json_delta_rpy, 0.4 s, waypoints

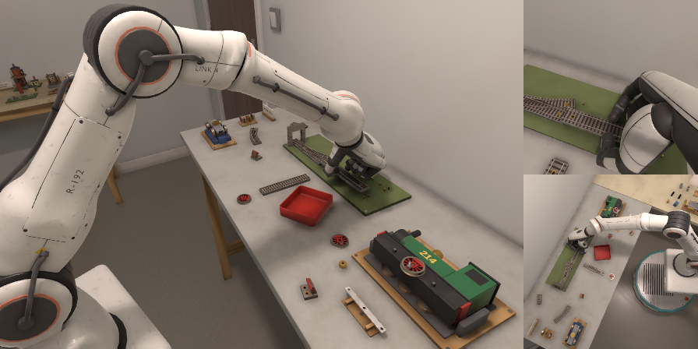R 786 -37 29, 5 43 -90, 93 -34 -12, 12, tips 24 42 155, 26 87 157, 9 64 89, -15 60 79, -31 60 72. Base. Camera 104 -468 541, 56 63 -54, 71 -70 -8

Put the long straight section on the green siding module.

{"arm": {"position": {"x": 0.4, "y": -2.6, "z": -3.5}, "rotation": {"roll": 0.0, "pitch": 0.1, "yaw": -1.4}, "grip": 0.00, "thumb": {"thumb_x": 2.4, "thumb_y": 16.5, "thumb_z": -7.3}, "index": {"index_x": 2.4, "index_y": -15.1, "index_z": -7.5}, "middle": {"middle_x": 0.0, "middle_y": 0.0, "middle_z": -0.1}, "ring": {"ring_x": -0.3, "ring_y": 0.1, "ring_z": 0.1}, "little": {"little_x": 0.7, "little_y": -0.4, "little_z": 0.6}}}
